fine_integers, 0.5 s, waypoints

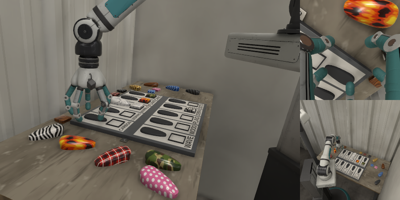R 211 650 74, 0 -1 -100, 76 65 0, 89, tips 0 -53 146, 49 -16 147, 31 43 146, -31 42 146, -49 -16 146. Base. Camera -426 639 330, 91 -28 -31, -26 -96 9
21073,64961,7433,13076,28519,-102,8905,0,-5274,14649,4931,-1570,14677,3067,4275,14647,-3050,4239,14639,-4944,-1603,14628,0,0,0

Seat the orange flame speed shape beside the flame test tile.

12912,69145,3397,11444,29229,31,8891,0,-5254,14648,4895,-1558,14626,3043,4260,14647,-3061,4276,14641,-4971,-1622,14630,0,0,1
